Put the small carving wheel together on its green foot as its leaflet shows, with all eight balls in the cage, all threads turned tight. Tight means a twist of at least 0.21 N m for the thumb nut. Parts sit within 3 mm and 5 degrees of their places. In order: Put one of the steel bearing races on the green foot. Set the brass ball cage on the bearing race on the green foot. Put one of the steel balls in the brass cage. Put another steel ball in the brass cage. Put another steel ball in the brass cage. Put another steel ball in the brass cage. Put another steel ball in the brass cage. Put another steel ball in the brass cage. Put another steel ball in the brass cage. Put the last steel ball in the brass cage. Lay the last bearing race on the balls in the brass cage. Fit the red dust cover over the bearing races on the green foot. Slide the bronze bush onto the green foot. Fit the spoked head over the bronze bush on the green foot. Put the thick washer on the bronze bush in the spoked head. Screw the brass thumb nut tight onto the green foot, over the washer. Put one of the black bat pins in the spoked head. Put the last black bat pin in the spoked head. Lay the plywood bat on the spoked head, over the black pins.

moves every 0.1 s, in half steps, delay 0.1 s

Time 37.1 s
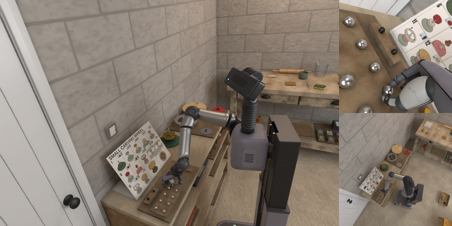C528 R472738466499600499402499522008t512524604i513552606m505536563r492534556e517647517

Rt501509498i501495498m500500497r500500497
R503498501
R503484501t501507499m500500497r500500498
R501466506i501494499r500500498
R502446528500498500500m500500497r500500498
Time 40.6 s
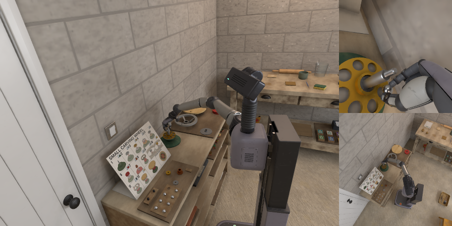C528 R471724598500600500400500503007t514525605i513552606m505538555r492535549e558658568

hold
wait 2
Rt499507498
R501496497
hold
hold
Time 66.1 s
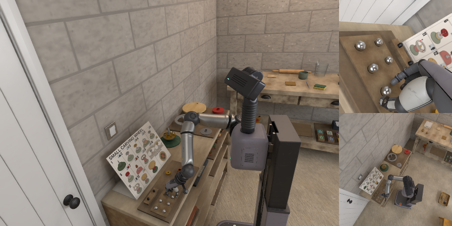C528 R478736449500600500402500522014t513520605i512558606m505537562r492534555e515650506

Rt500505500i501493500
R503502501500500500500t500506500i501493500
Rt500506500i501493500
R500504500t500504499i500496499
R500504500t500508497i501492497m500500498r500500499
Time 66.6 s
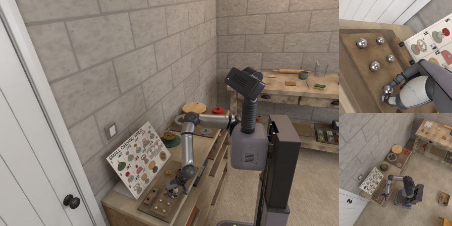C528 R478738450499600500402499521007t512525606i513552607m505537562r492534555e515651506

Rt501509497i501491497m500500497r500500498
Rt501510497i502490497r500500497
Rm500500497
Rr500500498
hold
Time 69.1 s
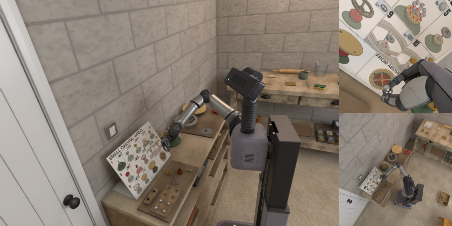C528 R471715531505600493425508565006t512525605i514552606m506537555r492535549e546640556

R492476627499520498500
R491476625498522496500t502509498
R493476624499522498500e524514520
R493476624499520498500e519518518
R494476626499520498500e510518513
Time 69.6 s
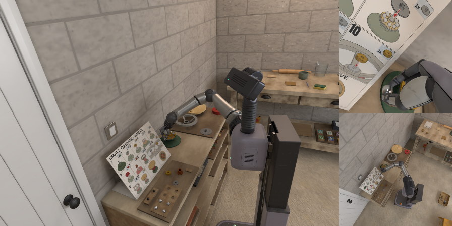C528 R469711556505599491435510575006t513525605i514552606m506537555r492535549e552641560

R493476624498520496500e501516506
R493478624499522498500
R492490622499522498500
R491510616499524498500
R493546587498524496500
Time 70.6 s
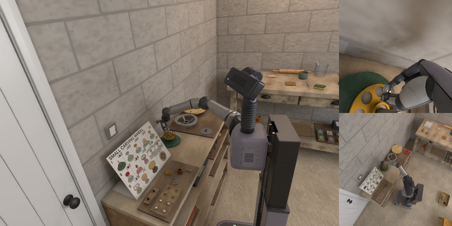C528 R466722594506599486460516591006t513525605i514552606m506537555r492535549e543653559

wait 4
R501496497
hold
hold
hold
R501502497
R502508499
R502514499e502516504
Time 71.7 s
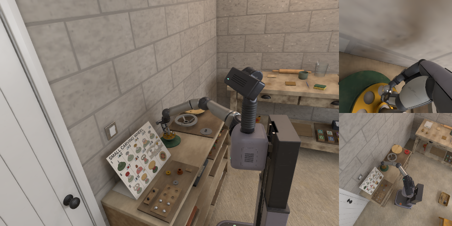C528 R466723594506599486461515591006t513525605i514552606m506537555r492535549e543654559

R502516499e499516503
R502512499
hold
hold
hold
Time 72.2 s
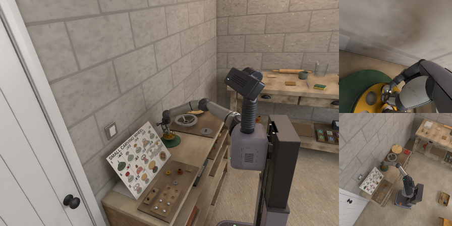C528 R466726594506599486461515591006t513525605i514551606m506537555r492535549e542656559

hold
hold
R501500497
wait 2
Rt500505499i500495499
R501496497t500501500i500499500
R503480497500496500500t500499500i500502500
R503458497501490502500t500497500i500503500
R503422497501484502500t500496500i500504500
R504398489502478504500t500493500i500508500m500500502r500499502
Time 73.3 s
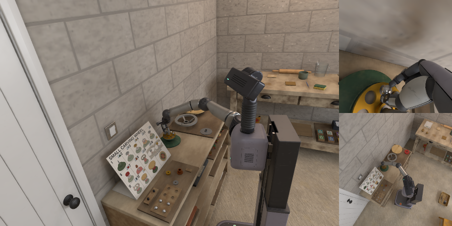C528 R466724594506599486459515590009t513523605i513553606m506537555r492535549e544655560

R506396460502470504500t500495499i500507499m500499503r500499504
R510416425503466503500t500498499m500500505r500499504e554458517
R513454393503466503500i500501500m500500505r500499504e554470517
R515488374502468504500i499500500e542482514
R516510365501470502500e530486508
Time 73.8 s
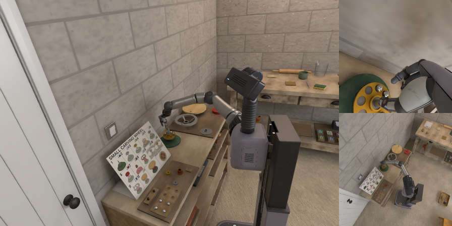C528 R467705584506599489440512579018t513518604i513561605m506537560r492534554e553645563

R515516364501472502500e514490502
R512518363501472502500m500500501
R510518363499472503500
R509518364499470503500
R506520363501470502500e473490484
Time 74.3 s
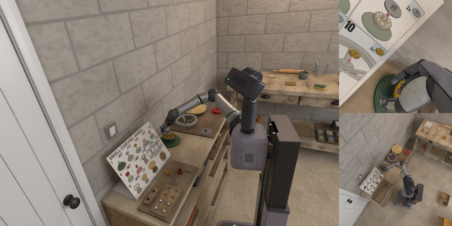C528 R471709551506600492423510562018t513518604i512561605m506536562r492533555e556642563

R503520362502472504500
R501520363502472504500
R500520364502472504500
R497520363501470502500e441492457
R493520365501470502500e436498450
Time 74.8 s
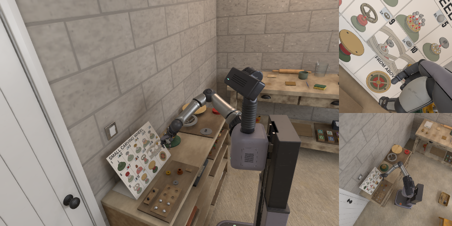C528 R472713524505600495411507546018t513518604i512561605m506536562r492533555e548639557

R491520364499472503500e433504445
R489520364500472504500
R488520363500472504500
R484520364502470504500
R483520365502470504500
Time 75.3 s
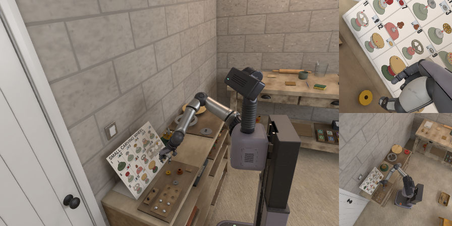C528 R470718492504600497403504523018t513518604i512561605m506536562r492533555e530639540

R481520366502472504500e442522416
R479522367502472504500e446530415
R474522367502472504500
R473524369500470504500
R475534377500470504500
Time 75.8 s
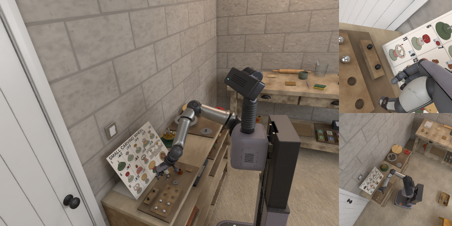C528 R465724462502600499400502501018t513518604i512561605m506536562r492533555e519645519

R478546394502472504500
R486554430501478502500e480552446
R492554464501484502500
R498538490499490503500
hold
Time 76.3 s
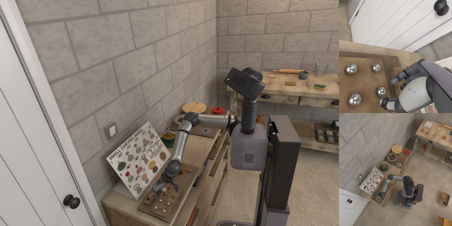C528 R461734444501600500401501484018t513518604i512561605m506536562r492533555e514654508

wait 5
R501498502
hold
hold
hold
R502510499t499504500i500496500
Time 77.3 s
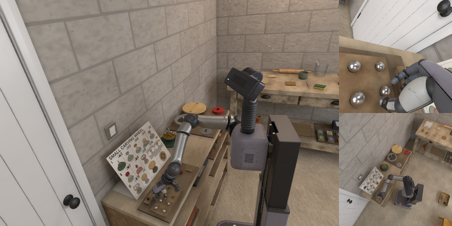C528 R461735445500600500402500482018t513518604i512561605m506536562r492533555e514655508

R502518499i500495500
R502518499t500504500i500495500
Rt500504500i500495500
Rt500504500i500495500
Ri501494500
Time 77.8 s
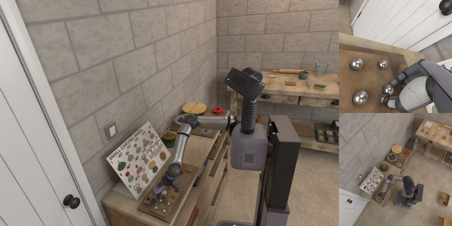C528 R461738445500600500402500483011t513523604i512556605m506536562r492533555e514656508

Rt500504500i501493500
Rt500502500i500496499
Rt501503499i501494498m500500499
Rt501506498i502492497m500500497r500500498
Ri501493498
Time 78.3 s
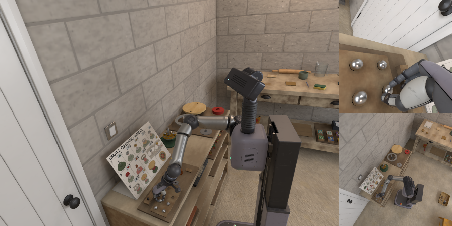C528 R461738445500600500402500483007t513525605i513552606m506537562r492533555e514656508

Rt500508498i501493498m500500497r500500497
Rm500500497
R503498501r500500498
R503484501502502499500t501506498m500500497r500500498
R505466506502504499500
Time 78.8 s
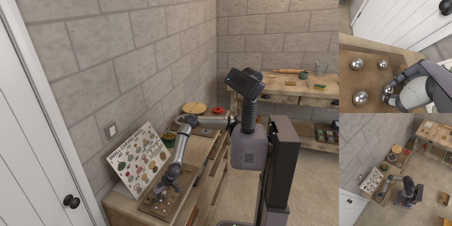C528 R461738445500600500402500483006t512525604i513552605m506537558r492533552e514656508

R516450526502510499500
R528444551504514498500t501507498r500501499
R542454582504518498500e524450568
R551468602505520498500e531456583
R553480617505520498500e536464589
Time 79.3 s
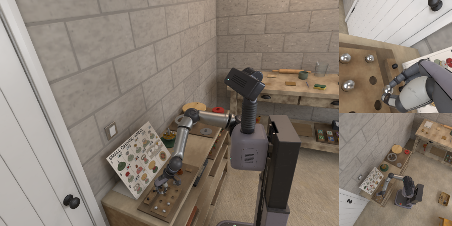C528 R465729453501600502400501490006t513525604i513552605m506537556r492534550e517647514

R551484622505520498500t501507499r499501499e543468590
R546484624506520499500
R541484624506520499500
R536484627505520498500
R531484626505520498500
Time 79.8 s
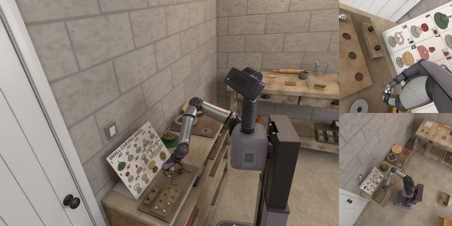C528 R476724483502600506400501507006t513525605i513552605m506537556r491535549e529639538

R525486627505520498500e569490579
R520486627505520498500e571496573
R512486628505520498500e572502566
R506486629505520498500
R502486629506520499500
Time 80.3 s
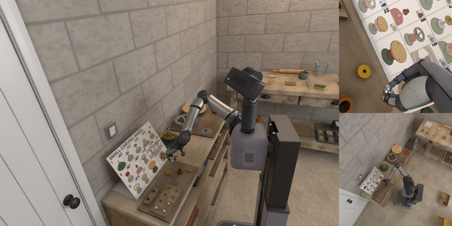C528 R480722509504600508402502521006t513525605i513552605m506537556r491535549e541638552

R497486629506520499500
R490486628506518499500
R484486628505518498500
R479486628505518498500e530514522
R475486628506520499500e521516517
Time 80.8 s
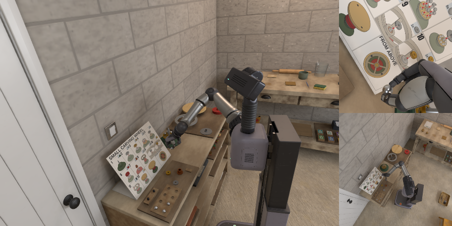C528 R478719538506599511406502535006t513525605i513552605m506537556r491535549e554639561

R471488625506520499500e507514510
R467488625506520499500e495512502
R464486624506518499500e486510498
R466490623506518499500e476516496
R467502616506518499500e468522493
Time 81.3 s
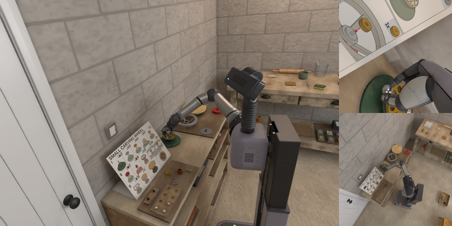C528 R471717567509599513412502548006t513525605i513552605m506537556r491535549e556642563

R472518603506520499500e458530490
R481536568506516499500
R489544534504510500500
R497534508
R500516500501502502500
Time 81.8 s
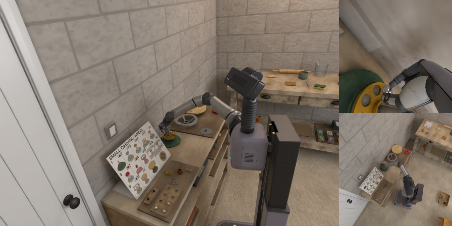C528 R465722587512598515419501559006t513525605i513552605m506537556r491535549e548647561

hold
hold
hold
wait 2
R502496495
hold
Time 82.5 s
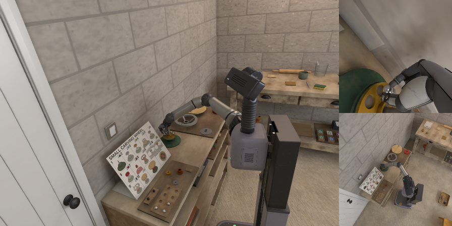C528 R465724587512598516420500560006t513525605i513552605m506537556r491535549e547648560

hold
hold
R499502498
R499508498
R499514498
R502518499
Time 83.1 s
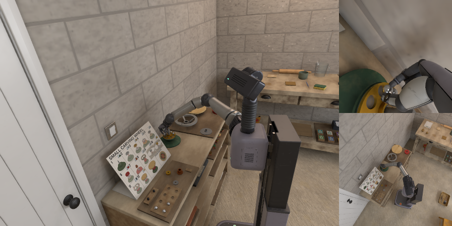C528 R465725587512598516420500560006t513525605i513552605m506537556r491535549e547649560

R502512499
hold
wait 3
Rt500504499i500497499
R501494497t500501500i500499500
R503478492500496500500t500498500i500502500
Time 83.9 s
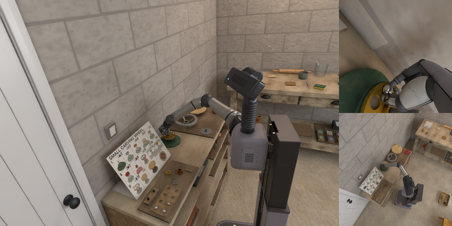C528 R465727587512598516420500560007t513525605i513552605m506537556r491535549e546649560

R505462482498492501500t500497500i500503500
R517458451498486501500t500496500i500504500
R528466417496482500500t500494500i500507500m500500502r500499502e544474515
R538482390496478500500m500500504r500499504
R540492376496478500500m500500505r500499505
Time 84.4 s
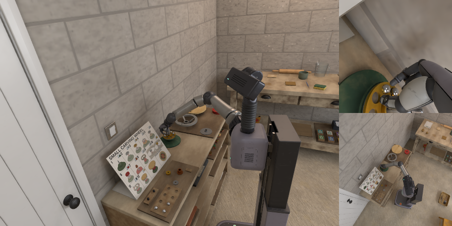C528 R467721580510598515416501554014t513520605i513557606m506537556r491535549e551645562

R542500371496478500500t500499500m500500504r501499504
R542504371494480501500
R542506371494480501500m499500502r500500502e512492501
R540504370494480501500e501494497
R535504370496478500500m500500501e488492492
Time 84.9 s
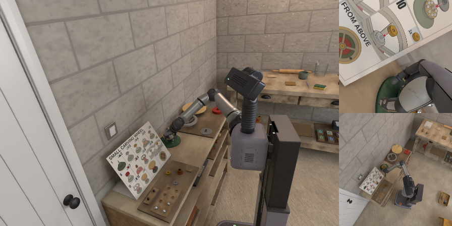C528 R477721552507599513408502539018t513518605i513561605m505536562r492534555e557641563

R530504368496478500500e476490487
R526506365496478500500
R522506365494478501500
R516504365494478501500
R511504365494478501500
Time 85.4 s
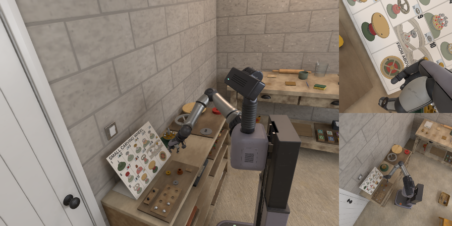C528 R484722523505599511403502523018t513518605i513561605m505536562r491534556e551639559

R505504366494478501500
R500506366494476501500
R495506364494476501500
R489506364494476501500e429510427
R484506364494478501500e434514422
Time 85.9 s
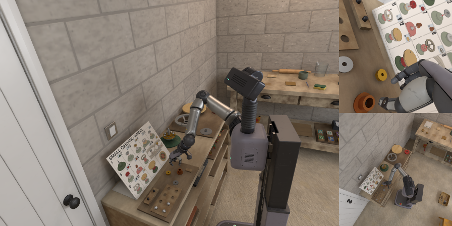C528 R485723491503600507400502504018t513518605i513561605m505536562r491534556e533638542

R479506367494478501500e439518418
R475506368495478502500e444520416
R469506369495478502500
R465506371496478502500
R460508373496478500500
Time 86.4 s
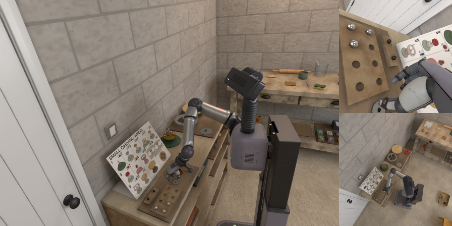C528 R480725461501600504401502487018t513518605i513561605m505536562r491534556e521642523

R460520384494478501500
R463534398495478502500
R474548433495482502500e478552453
R487550466496488502500e485550476
R496536491
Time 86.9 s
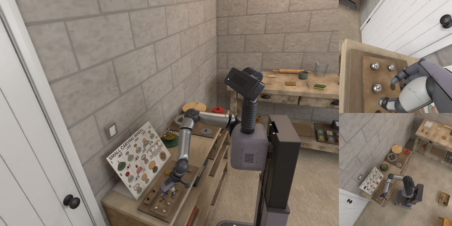C528 R472732439501600501404501472018t513518605i513561605m505536562r491534556e515651508

R500518500
hold
hold
hold
hold
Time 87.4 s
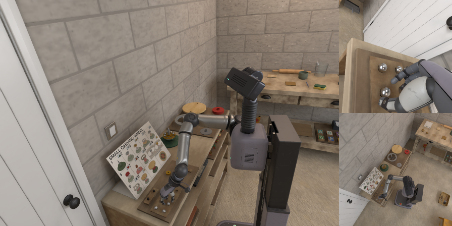C528 R472735439500600500404500470018t513518605i513561605m505536562r491534556e515653508

hold
R501500502
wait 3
R503508501501498502500t500505500i500496500
R503516501t500506500i500495500
R503516501t500506500i500495500
Rt500505500i500495500
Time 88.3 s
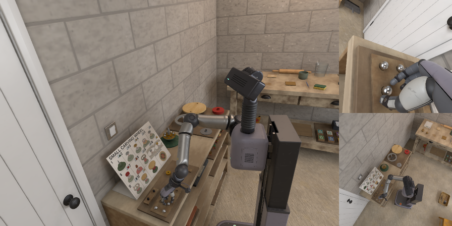C528 R472737439500600500405500470012t513522605i513557606m505536562r491534556e515654508

Rt500504500i500495500
Rt500505500i500494500
Ri500499500
Rt500505498i500495498m500500499r500500499
Rt500508497i501493497m500500497r500500497
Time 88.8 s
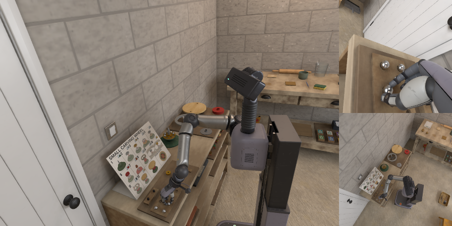C528 R472738439500600500405500470007t513525605i513553606m506536562r491534555e514654508

hold
Rt500508498i501492498m500500497
Rm500500497r500500498
Rr500500498
R500498500
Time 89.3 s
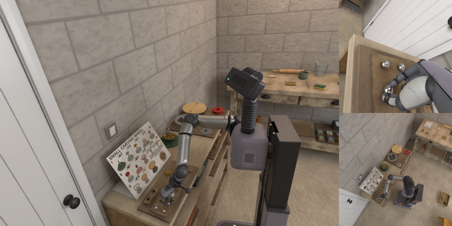C528 R472738439500600500405500470006t513525605i513552605m506537558r491534551e514654508

R501484502m500500498r500501498
R502468505502504499500
R507450525504508500500
R513444553506512499500
R518452584509514500500
R521468609508516499500
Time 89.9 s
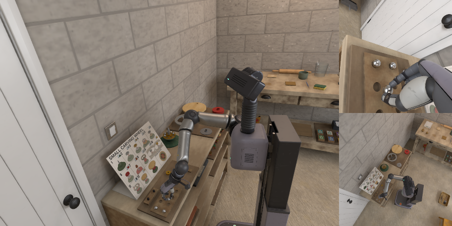C528 R473730445500600503403501475006t512525605i513552605m506537556r491535550e517646514

R522480622508516499500e534468584
R522484626508516499500e540474587
R520484625509516500500e544476583
R518486626511516499500e549478579
R515486625510516498500
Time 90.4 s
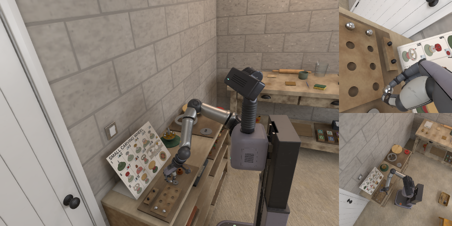C528 R477726470501600508401502485006t512525605i513552605m506537556r491535550e524640529

R511486627508518499500
R509486626508518499500
R506486625509516500500
R504486625511516499500
R503486626511516499500e561498556
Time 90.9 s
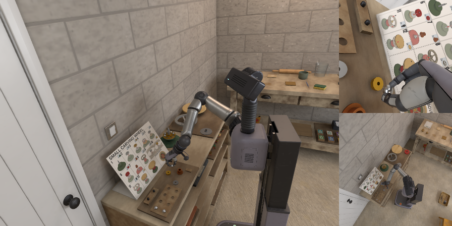C528 R479723498502599514400503498006t512525605i513552605m506537556r491535550e536637546

R500484625510518498500e561502551
R496486627508516499500
R494486626508516499500
R491486625511516499500
R488486624511516499500
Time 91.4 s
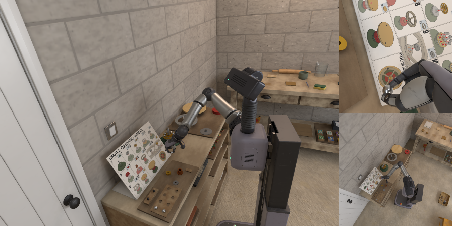C528 R478720527505598520401503511006t512525605i513552605m506537556r491535550e550637557

R486486625511516499500
R485486626509516500500
R482486625509516500500e518514516
R479486624509516500500e509514511
R479490624511518499500e499516507
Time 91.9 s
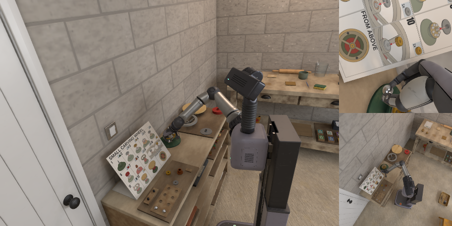C528 R474717556508596526403502523006t512525605i513552605m506537556r491535550e557638562

R480502615511518499500
R484518600511518499500
R489536567t502508498i501493498m500501499r500500499
R495544533506508499500
R500534509
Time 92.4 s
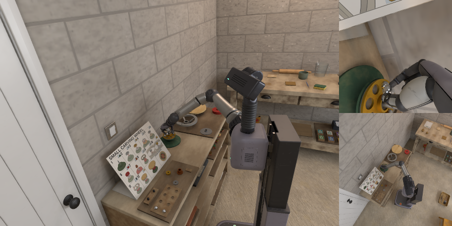C528 R470720581513594531407501536006t513525605i513552605m506537555r491535549e552643562

hold
hold
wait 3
R500496496
hold
R500496496
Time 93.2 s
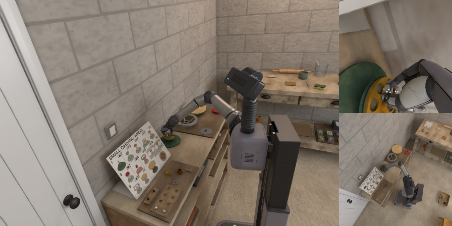C528 R470724581513594532407500537007t513525605i513552605m506538555r491535549e551644561

hold
hold
Rt500508498
hold
R499502498
R497506499
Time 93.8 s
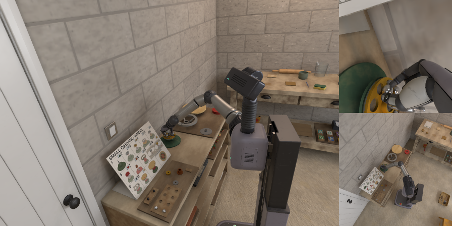C528 R470724581513594532407500537007t513526605i513552605m506538555r491535549e551644561

R497512499
R499518498
R499516498
R502510499
hold
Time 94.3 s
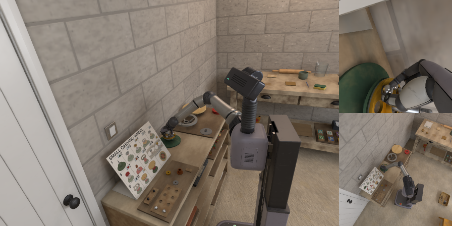C528 R469727581513594532407500537007t513526605i513552605m506538555r491535549e550645561

hold
Rt500505499i501495499
R501496497t500502500i500498500
R503478497498498501500t500499500i500501500
R504458489496494502500t500498500i500502500
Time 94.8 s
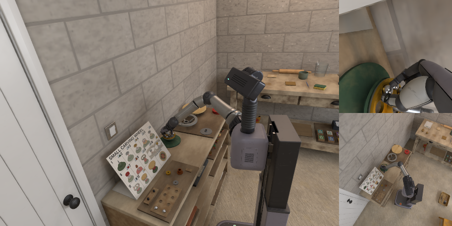C528 R469727581513594532407500537008t512525605i513553606m506538555r491535549e550645561

R509440463494488501500t500497500i500503500e537476509
R515434432493482499500t500494500i500506500m500500501r500500501e542472510
R522454400491480500500i500506500m500500502r500499504e536476506
R526480378491480500500m500498504r500499505e522480501
R528500369491482500500m500499506r500499505e510486498
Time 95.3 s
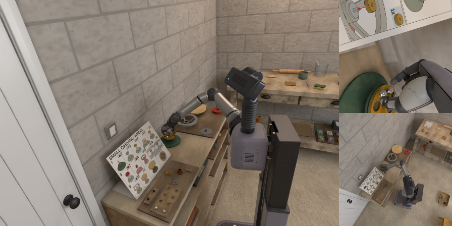C528 R472716569509596528404502526017t512519605i513559606m506538556r491534551e557640563

R529506366493482499500e498488495
R526508365493482499500
R524508364491482500500
R518508362491482500500
R514508362491482500500
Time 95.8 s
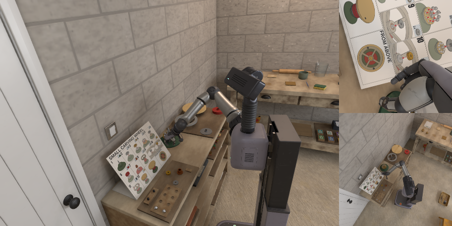C528 R479718536506597523401503511017t512518605i513560606m506537562r491534555e554636560

R508510362491482500500
R503510362491482500500e442496458
R497510363491480500500e437500454
R492510363491480500500e434504447
R487510365491480500500
